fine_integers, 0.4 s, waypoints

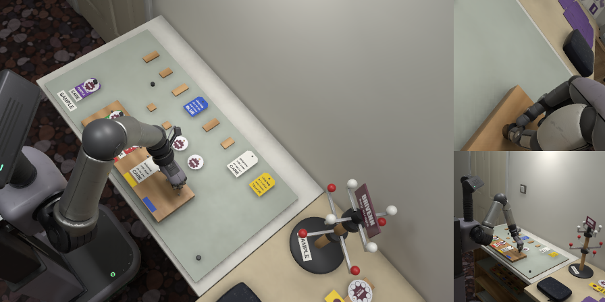R 397 -163 58, 0 0 -100, -1 -100 0, 0, tips 13 31 104, 14 47 105, 5 37 61, -8 34 54. Base. Camera 109 -529 1314, 35 25 -90, 76 -64 11
39731,-16302,5752,-31406,150,16,0,1278,3093,10432,1364,4729,10507,517,3654,6094,-847,3373,5406,0,0,0

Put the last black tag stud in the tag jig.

39746,-16332,4716,-31398,143,-1,0,1294,3208,10360,1372,4639,10476,514,3646,6074,-848,3374,5396,4,22,0
